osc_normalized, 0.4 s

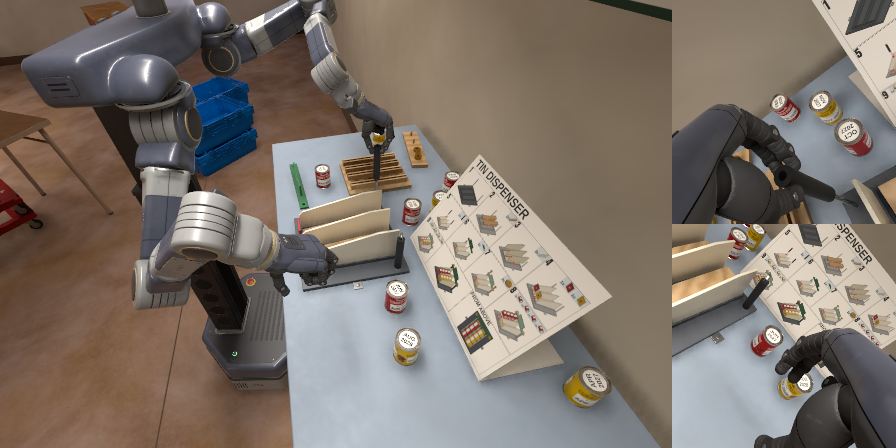R 336 -440 245, -1 0 -100, 86 51 -1, 59, tips 15 10 124, 24 83 125, 7 83 125, -10 40 66, -21 39 59. L 507 1 239, 1 -1 -100, -98 -18 -1, 11, tips 16 -33 124, 24 -59 125, 6 -59 125, -10 -43 56, -22 -42 51. Base. Camera 417 -791 720, -4 72 -69, 100 0 -5

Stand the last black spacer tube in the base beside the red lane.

[0.000, 0.000, 0.000, 0.000, 0.000, 0.000, -0.22, 0.000, 0.000, 0.000, 0.000, 0.000, 0.000, 0.000, 0.000, 0.000, 0.000, 0.000, 0.000, 0.000, 0.000, 0.000, 0.000, 0.000, -0.042, 0.000, 0.000, 0.000, 1.00, 0.000, 0.000, 0.000, 0.000, 0.000, 0.000, 0.000, 0.000, 0.000, 0.000, 0.000, 0.000, 0.000, 0.000, 0.000, 0.000, 0.000, 0.000]
